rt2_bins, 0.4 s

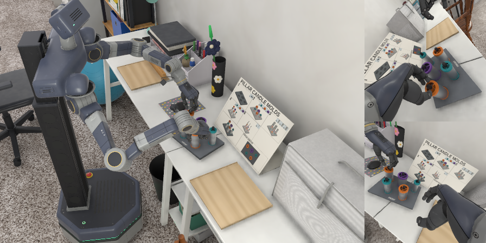R 554 -268 202, -13 22 -97, 87 50 0, 48, tips 15 15 124, 24 78 125, 7 79 125, -10 40 66, -22 40 59. L 563 27 135, 5 -3 -100, -63 77 -5, 22, tips 15 -28 125, 24 -65 125, 6 -65 126, -10 -41 58, -22 -40 54. Base. Camera 376 -1467 1323, 8 76 -65, 99 -11 -1

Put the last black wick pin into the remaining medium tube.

0 128 128 128 128 128 128 129 128 128 128 128 128 128 128 128 128 128 128 128 128 128 128 103 142 180 128 128 130 196 128 127 128 128 128 128 128 128 127 128 128 130 128 128 131 128 128 128
